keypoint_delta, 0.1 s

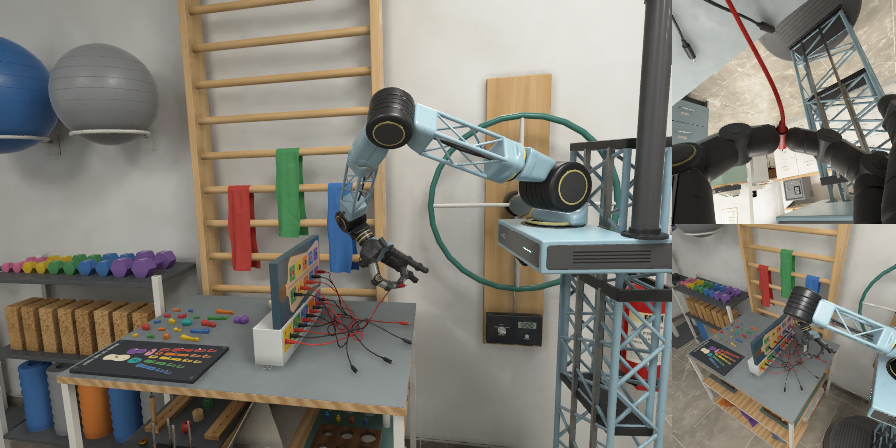R 189 400 1309, 52 75 -40, 75 -19 63, 4, tips 0 -16 158, 30 95 177, 0 11 160, -30 103 173. Camera 1394, -1 15 99, 100 4 0

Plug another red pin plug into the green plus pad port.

R492482497467504480466505464t500518488i500500500m500473481r500505496
